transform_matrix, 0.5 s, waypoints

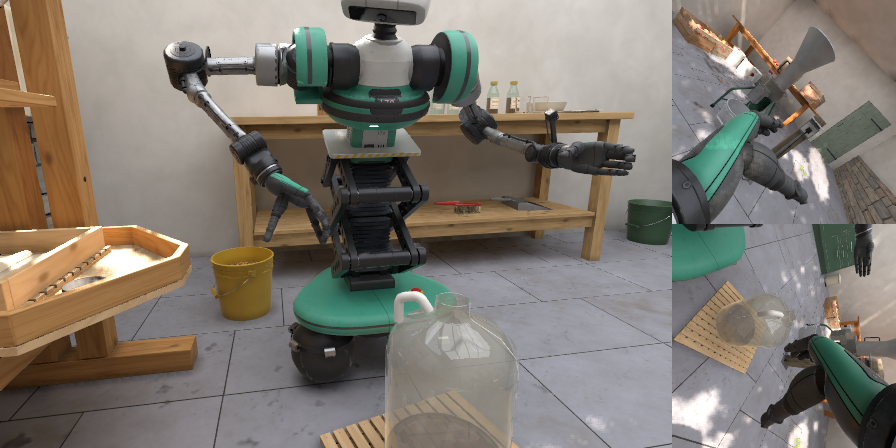R 434 -273 573, 50 -7 -86, -3 100 -10, 96, tips 15 -12 123, 21 105 124, 4 106 125, -13 107 122, -28 104 102. L 487 370 732, 79 -61 -4, -61 -79 -5, 96, tips 15 12 123, 21 -106 124, 4 -106 125, -13 -107 122, -28 -104 102. Camera 1226 -312 792, -96 15 -24, 16 99 -2
right matrix: -0.864 -0.027 0.504 0.434 -0.071 0.995 -0.069 -0.273 -0.499 -0.095 -0.861 0.573; gripper: 0.096; thumb: 0.015 -0.012 0.123; index: 0.021 0.105 0.124; middle: 0.004 0.106 0.125; ring: -0.013 0.107 0.122; little: -0.028 0.104 0.102
left matrix: 0.002 -0.609 0.793 0.487 -0.059 -0.792 -0.608 0.370 0.998 -0.046 -0.037 0.732; gripper: 0.096; thumb: 0.015 0.012 0.123; index: 0.021 -0.106 0.124; middle: 0.004 -0.106 0.125; ring: -0.013 -0.107 0.122; little: -0.028 -0.104 0.102

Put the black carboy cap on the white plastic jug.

right matrix: -0.787 0.475 0.394 0.432 0.427 0.880 -0.210 -0.393 -0.446 0.003 -0.895 0.594; middle: 0.004 0.105 0.125; ring: -0.013 0.106 0.122; little: -0.028 0.104 0.103
left matrix: 0.002 -0.609 0.793 0.487 -0.059 -0.792 -0.608 0.370 0.998 -0.046 -0.038 0.732
